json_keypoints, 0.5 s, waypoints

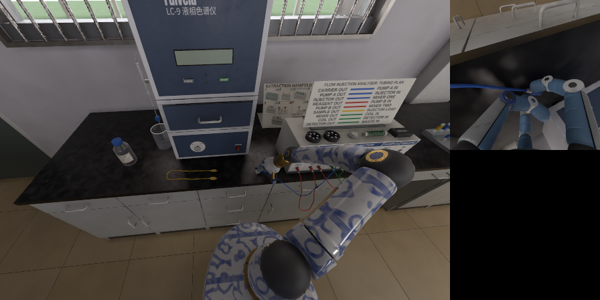R 528 -104 2, 30 36 -88, 57 67 47, 27, tips 0 28 102, 15 9 132, -16 9 133. Base. Head -5 47. Camera 19 144 748, 68 -6 -73, -9 -100 0
{"arm": {"points": [491.9, -147.1, 107.9, 514.9, -120.1, -9.1, 541.8, -88.6, 12.8], "thumb": [0.0, 28.3, 102.1], "index": [15.3, 9.0, 132.4], "middle": [-15.7, 9.2, 132.6]}, "base": [0.0, 0.0, 0.000], "head": [-0.086, 0.821]}

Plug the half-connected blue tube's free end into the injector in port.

{"arm": {"points": [491.6, -147.1, 107.2, 519.8, -114.3, -5.7, 536.6, -94.7, 7.9], "thumb": [0.0, 28.4, 102.6], "index": [2.6, 1.6, 126.8], "middle": [-3.0, 1.8, 127.0]}, "base": [0.1, 0.0, 0.000]}
